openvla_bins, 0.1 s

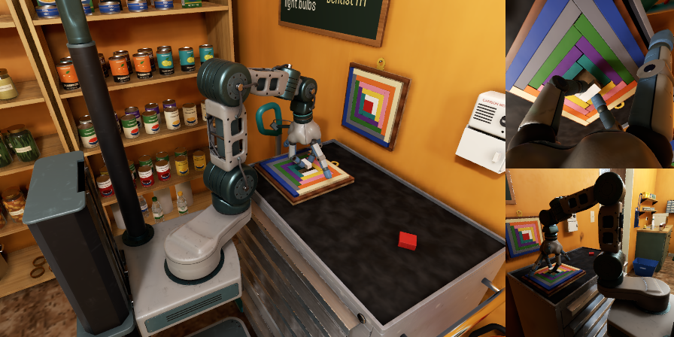R 181 -26 1064, 15 79 59, 87 -39 31, 15, tips 0 -17 157, 119 0 143, 0 17 157, -115 0 145. Base. Camera 1567, -2 -84 -54

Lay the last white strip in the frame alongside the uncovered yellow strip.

128 130 129 127 129 129 0 128 128 128 128 128 128 128 128 128 128 128 128 128 128 128
